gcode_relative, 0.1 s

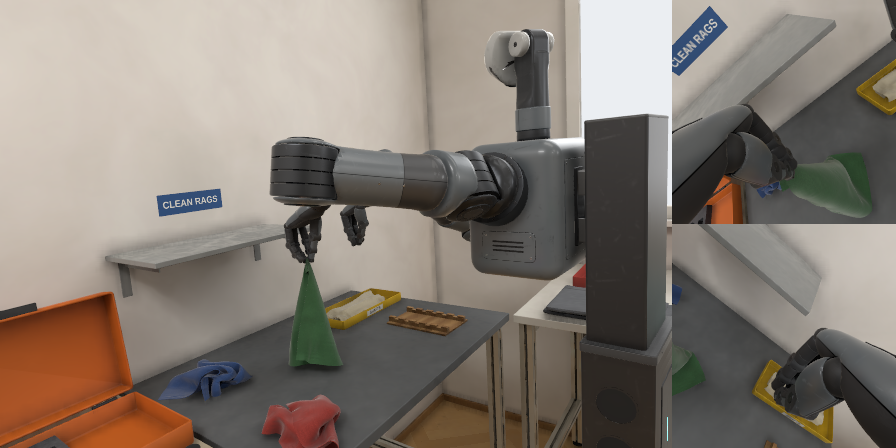R 529 5 289, -1 -1 -100, 100 7 -1, 0, tips 15 42 122, 24 52 125, 6 51 125, -13 52 121. L 506 206 289, -2 0 -100, -100 -8 2, 0, tips 15 -41 124, 23 -47 124, 6 -52 125, -13 -47 121. Base. Camera -297 927 502, 69 -71 -13, -72 -69 -8

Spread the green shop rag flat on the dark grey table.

T1 M100 (middle) 0.0 -1.1 -0.6
T2 G91 G1 X0.0 Y0.0 Z0.0 A0.0 B0.0 C0.0 S0.5
